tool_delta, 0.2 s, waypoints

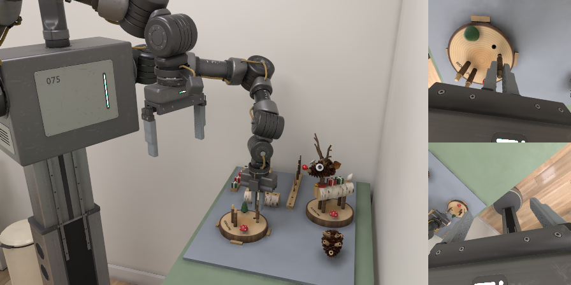R -80 309 756, 0 100 0, -71 0 -70, 110. L 132 712 1161, -1 100 -2, 88 0 -47, 11. Base. Camera 1662, -1 38 92, 100 2 0

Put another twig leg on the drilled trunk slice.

R500500500 L501499509500501500497 B500500500
